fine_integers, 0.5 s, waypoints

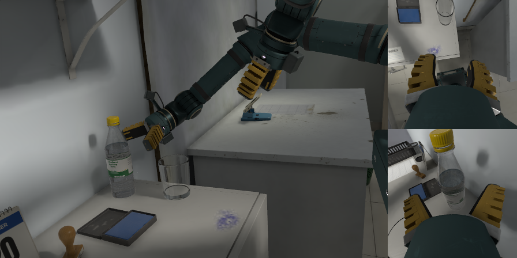R 776 -28 138, 54 78 -33, 82 -57 0, 87. L 433 26 287, 46 -20 -87, -33 -94 4, 57. Camera 298 774 427, 34 -90 -28, -94 -33 -8
77574,-2816,13786,-19432,-10219,-13854,8716,43266,2609,28699,28837,-4812,7533,5720

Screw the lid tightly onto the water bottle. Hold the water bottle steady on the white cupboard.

75432,-5977,17312,-20366,-10840,-12771,8720,43251,2587,28711,28838,-4812,7539,5594
